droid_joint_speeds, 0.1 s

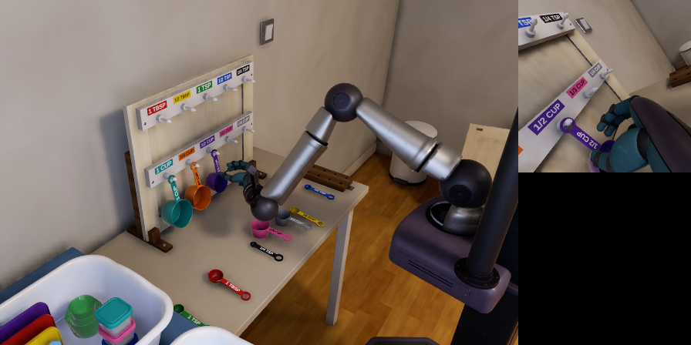R joints -13 68 29 87 45 -86 42, 693 205 165, 96 21 -17, 23 -97 10, 26, tips 15 26 125, 23 67 125, 7 68 126, -10 40 65, -22 39 59. Torso joints 649. Base. Camera -231 987 904, 60 -60 -52, -70 -71 1

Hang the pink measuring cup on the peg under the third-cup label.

[0.03, -0.17, -0.29, 0.47, -0.58, 0.07, 0.06, 0.72, 0.000, 0.000, 0.000, 0.000, 0.000, 0.000, 0.000, 0.000, 0.000, 0.000, 0.000, 0.000, 0.000, 0.000, 0.000, 0.000, 0.000, 0.000, 0.00]
